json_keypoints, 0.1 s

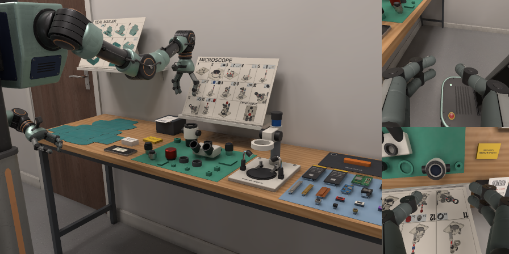R 667 -281 250, 2 3 -100, 14 99 3, 72, tips 0 -45 145, 12 44 146, -12 44 146. L 218 93 66, 0 -88 -47, -100 0 0, 30, tips 0 24 145, 12 -23 146, -12 -23 146. Base. Camera -714 -1093 532, 84 48 -27, 49 -87 -3
{"right": {"points": [664.8, -283.8, 370.2, 660.6, -326.0, 248.9, 673.1, -235.2, 251.5], "thumb": [0.0, -45.0, 145.5], "index": [11.5, 43.9, 146.1], "middle": [-11.5, 43.8, 146.4]}, "left": {"points": [218.5, 199.5, 121.8, 193.4, 93.4, 65.7, 243.0, 93.2, 65.9], "thumb": [0.0, 24.0, 145.2], "index": [11.5, -22.9, 146.5], "middle": [-11.5, -22.7, 146.4]}, "base": [0.0, 0.0, 0.000]}

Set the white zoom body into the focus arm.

{"right": {"points": [662.1, -290.4, 339.5, 657.6, -334.2, 218.8, 670.1, -243.2, 220.3], "thumb": [0.0, -44.8, 145.4], "index": [11.5, 44.3, 146.1], "middle": [-11.5, 44.1, 146.5]}, "left": {"points": [218.5, 198.6, 121.9, 193.0, 92.6, 65.8, 243.4, 92.4, 66.0], "thumb": [0.0, 23.7, 145.1], "index": [11.5, -22.6, 146.5], "middle": [-11.5, -23.3, 147.2]}, "base": [0.0, 0.1, 0.000]}
